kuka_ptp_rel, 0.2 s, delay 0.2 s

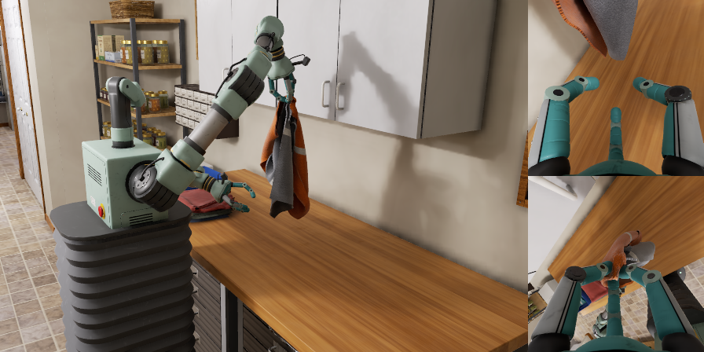R joints 139 13 -102 53 -103 119 -16, 566 -93 554, 40 9 -91, -87 -27 -41, 6, tips 0 -12 146, 2 8 143, -13 3 145. L joints 59 55 -76 127 -160 35 -56, 510 82 138, 59 -71 -38, -76 -64 0, 57, tips 0 36 147, 31 -18 147, -31 -18 146. Torso joints 480. Base. Camera -417 -1452 765, 53 80 -28, 84 -54 1

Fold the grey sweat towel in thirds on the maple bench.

R: PTP_REL {A1 0.22, A2 -0.47, A3 -0.25, A4 -1.04, A5 -0.34, A6 0.51, A7 2.05}
R: GRIP(9.4)
L: PTP_REL {A1 -3.84, A2 -1.21, A3 3.74, A4 -0.73, A5 0.44, A6 -1.23, A7 -2.40}
L: GRIP(56.4)
